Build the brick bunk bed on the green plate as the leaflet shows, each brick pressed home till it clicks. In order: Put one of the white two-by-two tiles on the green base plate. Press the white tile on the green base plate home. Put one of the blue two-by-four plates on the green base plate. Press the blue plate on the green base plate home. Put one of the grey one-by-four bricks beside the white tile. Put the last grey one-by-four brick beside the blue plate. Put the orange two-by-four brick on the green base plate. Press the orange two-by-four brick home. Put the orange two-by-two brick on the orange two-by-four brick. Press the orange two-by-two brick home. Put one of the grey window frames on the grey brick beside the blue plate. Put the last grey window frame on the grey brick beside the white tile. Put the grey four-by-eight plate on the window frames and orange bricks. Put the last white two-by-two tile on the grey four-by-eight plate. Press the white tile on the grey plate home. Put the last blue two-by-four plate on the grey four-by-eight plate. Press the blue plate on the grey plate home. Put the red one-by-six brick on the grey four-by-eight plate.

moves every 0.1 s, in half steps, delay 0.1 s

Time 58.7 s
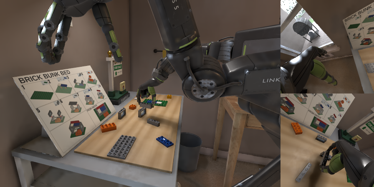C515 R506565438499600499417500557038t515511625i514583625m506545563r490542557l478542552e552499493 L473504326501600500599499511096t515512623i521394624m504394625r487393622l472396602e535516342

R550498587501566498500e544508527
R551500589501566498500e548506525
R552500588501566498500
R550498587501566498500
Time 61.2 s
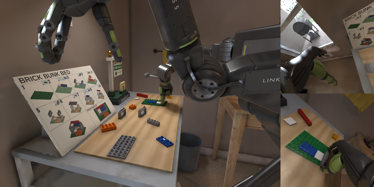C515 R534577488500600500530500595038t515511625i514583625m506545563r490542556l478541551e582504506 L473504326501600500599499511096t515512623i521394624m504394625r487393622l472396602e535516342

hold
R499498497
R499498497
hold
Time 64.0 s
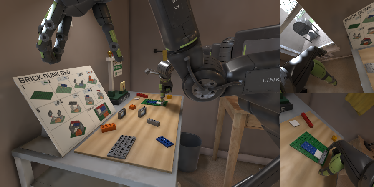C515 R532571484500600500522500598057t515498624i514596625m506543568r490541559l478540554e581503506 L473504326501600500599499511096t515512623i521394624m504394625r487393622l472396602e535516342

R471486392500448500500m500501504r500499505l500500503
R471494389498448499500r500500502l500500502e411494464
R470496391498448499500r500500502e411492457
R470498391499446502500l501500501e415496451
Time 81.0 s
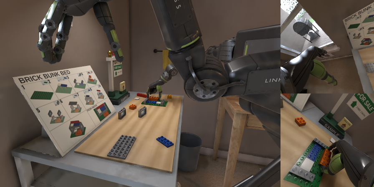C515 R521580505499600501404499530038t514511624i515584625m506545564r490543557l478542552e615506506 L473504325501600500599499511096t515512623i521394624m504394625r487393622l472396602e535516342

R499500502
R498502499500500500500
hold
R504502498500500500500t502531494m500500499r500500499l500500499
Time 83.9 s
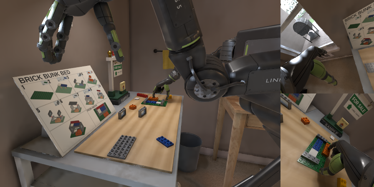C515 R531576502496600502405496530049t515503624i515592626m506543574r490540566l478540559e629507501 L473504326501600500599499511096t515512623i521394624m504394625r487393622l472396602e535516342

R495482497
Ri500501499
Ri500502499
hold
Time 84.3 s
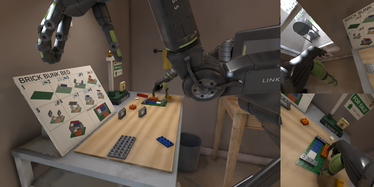C515 R530574502500600501405500530047t515503624i515588626m506543574r490540566l478540559e627506502 L473504326501600500599499511096t515512623i521394624m504394625r487393622l472396602e535516342

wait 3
R501498498i500501500
hold
hold
R488484489500502500500
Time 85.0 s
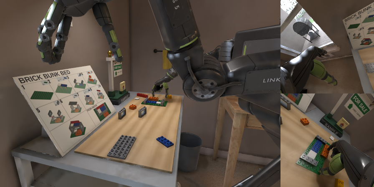C515 R530574502500600501405500530048t515503624i515590625m506543574r490540566l478540559e627506502 L473504326501600500599499511096t515512623i521394624m504394625r487393622l472396602e535516342

R476472482500504500500
R483478486
R494492494500502500500
hold
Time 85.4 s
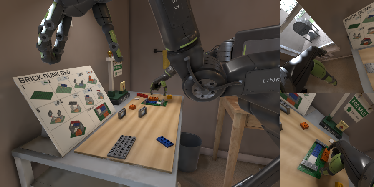C515 R527570500500600501405500532048t515503624i515590625m506543574r490540566l478540559e624506503 L473504326501600500599499511096t515512623i521394624m504394625r487393622l472396602e535516342

hold
hold
hold
R476498479500504500500t500507500i500493500
R447498457500510500500
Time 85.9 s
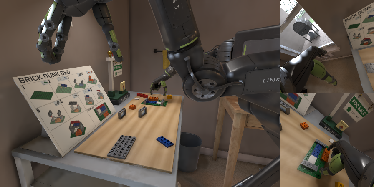C515 R526571500500600500406500533048t515503624i515590625m506543574r490540566l478540559e624506503 L473504326501600500599499511096t515512623i521394624m504394625r487393622l472396602e535516342

R420498439500516500500i500494500
R402498427500520500500t500505500i500495500
R398498422498520499500t500503500i500497500
R398498422500522500500t500511500i500489500m500500498r500500498l500500499
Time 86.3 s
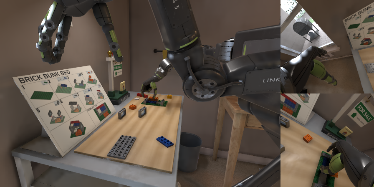C515 R508571486500600500410500544036t515511624i515581625m506543574r490540566l478540559e602505508 L473504326501600500599499511096t515512623i521394624m504394625r487393622l472396602e535516342

R405500427500520500500t500503500i500496500m500501500r500500499l500499500
R415506436500518500500t501512499i501487499m500500498r500500498l501500499e370482464 Le501498503
R445520456500512500500t500497500i500504500m500500501r500500501l501500501
R474528478502506501500
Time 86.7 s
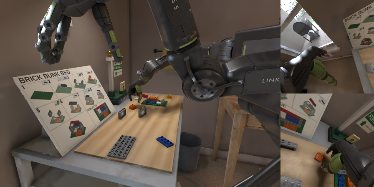C515 R487572472500600500417500556022t516520624i516571625m506544573r490540565l479539558e570502503 L473504326501600500599499511096t515512623i521394624m504394625r487393622l472396602e535516342

R496524492
R501506498
hold
hold
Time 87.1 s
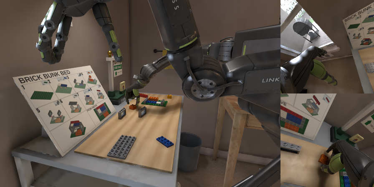C515 R486577470500600500418500558032t515515624i515579625m506544574r490540566l479539559e564502500 L473504326501600500599499511096t515512623i521394624m504394625r487393622l472396602e535516342

hold
hold
hold
R502494497
hold
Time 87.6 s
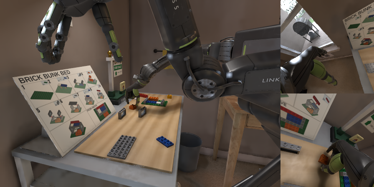C515 R486577470500600500418500558032t515515624i515579625m506544574r490540566l479539559e564502500 L473504326501600500599499511096t515512623i521394624m504394625r487393622l472396602e535516342

hold
hold
R503510502t500513500i500488500
R504522505500502500500
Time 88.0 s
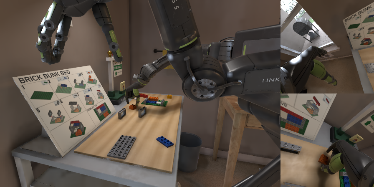C515 R486576470500600500418500557031t515515624i515579625m506544574r490540566l479539559e564502500 L473504326501600500599499511096t515512623i521394624m504394625r487393622l472396602e535516342

R502522504t500512500i500488500
R503516499t500499500i500498500
R503508499t501505498i501494498m500500498r500500499l500500499
Rt501507498i501493498m500500497r500500497l500500498
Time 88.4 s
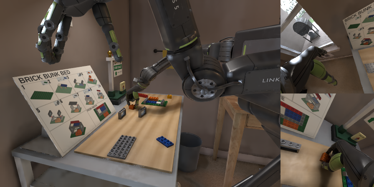C515 R486581471500600500419500558017t515524624i515569626m506544574r490540566l479539559e563503499 L473504326501600500599499511096t515512623i521394624m504394625r487393622l472396602e535516342

Rt501511498i501489498m500500497l500500497
Rt501512498i501489498m500500497r500500497
Rt500513497i501488497m500500497r500500497l500500498
R503494499t501514497i502486496m500500497l500501498
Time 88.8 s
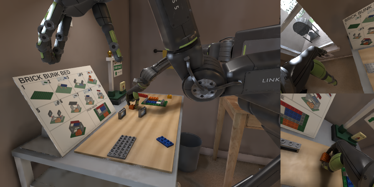C515 R486581471500600500419500558015t515526624i515567625m506544570r490540563l479539557e563503499 L473504326501600500599499511096t515512623i521394624m504394625r487393622l472396602e535516342

R506474502500498500500t501515497i502485496r500501498
R511454509500496500500t501516496i502484495m500500498l500501498
R531446533500490500500t501517495i502483495r500501498
R554452560499484502500t502518495i503482495m500501498
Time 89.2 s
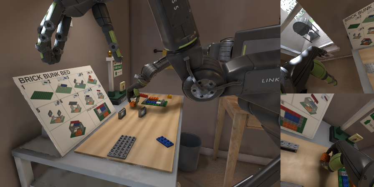C515 R487575473500600500417500556015t515526624i515567625m507544567r490541560l479541554e566502501 L473504326501600500599499511096t515512623i521394624m504394625r487393622l472396602e535516342

R567466576499480502500t502519494i503481494l500500499
R570478583500480500500t502520494i503480493r499501499
R571486584500480500500t502521494i502479493m500500499
R571492581501480503500t502522493i503478492r500501499l500501499e618522500
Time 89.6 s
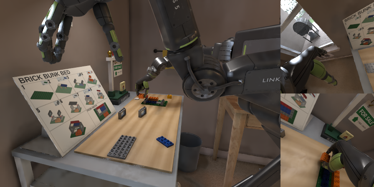C515 R502569490500600500410500544015t515526624i516567625m507545566r490542559l478541553e590504507 L473504326501600500599499511096t515512623i521394624m504394625r487393622l472396602e535516342

R565496575502482501500t502523493i503477492m500500499r500501499
R557498567502484501500t503525492i504476491m500500499r500501498
R537510542500488500500
R518522519t503526491i505474491m500500498l500500499
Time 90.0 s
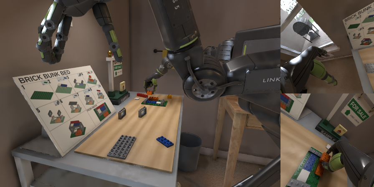C515 R515569506499600500405500532014t515526624i515567625m507545565r490543557l478542552e612507506 L473504326501600500599499511096t515512623i521394624m504394625r487393622l472396602e535516342

R507516504
hold
hold
hold
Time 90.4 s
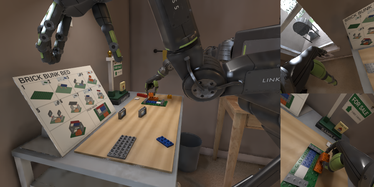C515 R516572507500600499405500531014t514527624i520567626m507545563r490543556l478542551e614507506 L473504326501600500599499511096t515512623i521394624m504394625r487393622l472396602e535516342

R503500499500508500500
R504504498500522500500t506525491i499474489r500500499
R504506498500524500500
R502504497
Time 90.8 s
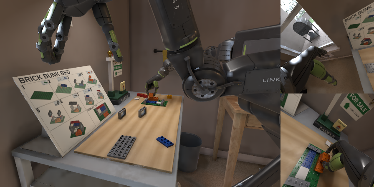C515 R517573507500600499408500540014t515527624i517567625m507545563r490543556l478542551e613507506 L473504326501600500599499511096t515512623i521394624m504394625r487393622l472396602e535516342

R501502498t504526491i504475491
R500500500
R501500498
hold
